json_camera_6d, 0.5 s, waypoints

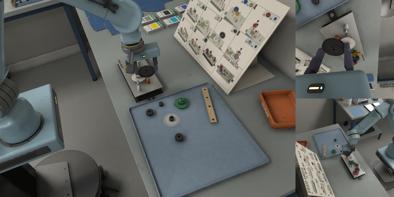R -32 -93 767, 13 67 73, -98 21 -2, 54. Base. Camera 589, -12 -67 -73
{"arm": {"position": [-0.032, -0.093, 0.767], "rotation": [0.166, 0.712, -0.683, -0.977, 0.211, -0.018], "gripper": 0.054}, "base": [0.000, 0.000, 0.000]}

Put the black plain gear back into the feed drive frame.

{"arm": {"position": [-0.030, -0.086, 0.775], "rotation": [0.166, 0.712, -0.683, -0.977, 0.211, -0.018], "gripper": 0.044}, "base": [0.000, 0.000, 0.000]}
